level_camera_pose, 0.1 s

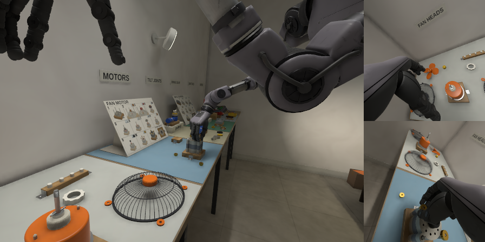R 103 255 834, 1 100 0, -73 1 -68, 12, tips 16 35 124, 22 61 125, 5 63 125, -11 40 61, -27 38 55. L -144 -34 235, 0 100 0, 100 0 4, 96, tips 15 12 123, 26 -105 124, 5 -106 125, -16 -106 122, -40 -102 103. Base. Camera 360, 1 20 98, 100 -5 0
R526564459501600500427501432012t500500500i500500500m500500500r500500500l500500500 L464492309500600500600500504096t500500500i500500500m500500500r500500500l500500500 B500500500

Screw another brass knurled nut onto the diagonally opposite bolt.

R525563458500600500410500457013i500500499m500501500r500500501l500500501
